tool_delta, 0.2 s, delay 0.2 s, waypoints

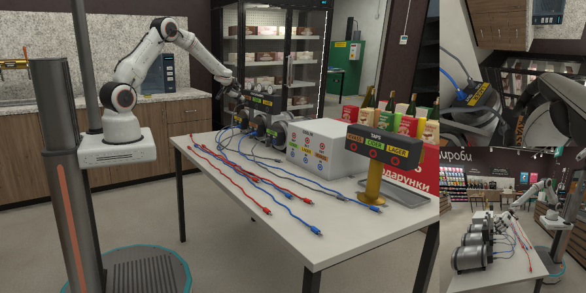R 133 311 1820, 72 61 34, -42 -1 91, 14, tips 25 42 155, 25 92 157, 9 62 105, -14 57 93, -30 55 84. Base. Camera 1362, 0 32 95, 100 1 0

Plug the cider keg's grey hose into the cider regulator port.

R499424494507482508501t500499500i500500500m500500501r500499499l500500500 B500500500
